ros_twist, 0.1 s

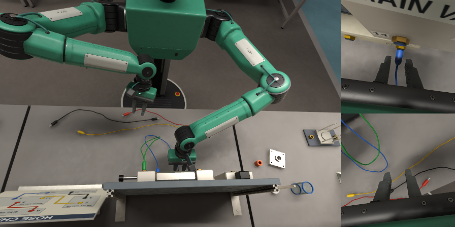R 463 -103 203, 41 -12 -91, -27 -96 0, 28. L 688 80 78, 42 1 -91, 3 -100 0, 28. Base. Camera 829 -72 939, -44 13 -89, 3 99 13

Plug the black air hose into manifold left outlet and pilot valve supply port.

right_twist: {linear: {x: -0.021, y: -0.172, z: -0.018}, angular: {x: 0.00, y: -0.04, z: -0.20}}
right_gripper: {position: 0.028}
left_twist: {linear: {x: -0.120, y: 0.008, z: 0.104}, angular: {x: 0.00, y: 0.00, z: 0.56}}
left_gripper: {position: 0.028}
cmd_vel: {linear: {x: 0.000, y: 0.000}, angular: {z: 0.00}}
